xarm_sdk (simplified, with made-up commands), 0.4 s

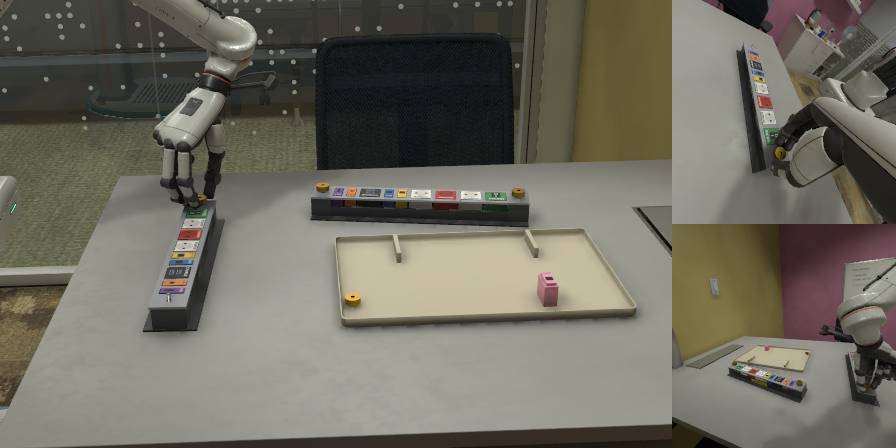R 526 136 66, 0 1 -100, -70 -72 0, 26, tips 21 43 176, 33 90 178, 9 91 178, -14 58 83, -32 59 74. Base. Camera 624 -1524 741, 9 91 -41, 99 -11 -2
arm.set_servo_cartesian([525.7, 135.7, 65.9, -179.8, 0.3, -44.2])
arm.set_gripper_position(164)
arm.move_thumb(20.9, 42.7, 176.2)
arm.move_index(33.3, 89.9, 177.8)
arm.move_middle(9.2, 90.8, 178.0)
arm.move_ring(-14.0, 58.2, 83.3)
arm.move_little(-31.6, 58.5, 74.3)
base.move(0.0, 0.0, 0.0)

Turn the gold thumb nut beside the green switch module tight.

arm.set_servo_cartesian([525.3, 135.5, 66.4, -180.3, 0.0, 6.8])
arm.set_gripper_position(167)
arm.move_thumb(20.3, 43.1, 176.2)
arm.move_index(33.3, 89.8, 177.9)
arm.move_middle(9.1, 90.4, 177.9)
arm.move_ring(-14.0, 58.2, 87.3)
arm.move_little(-30.5, 58.2, 76.8)
base.move(0.1, 0.0, 0.0)
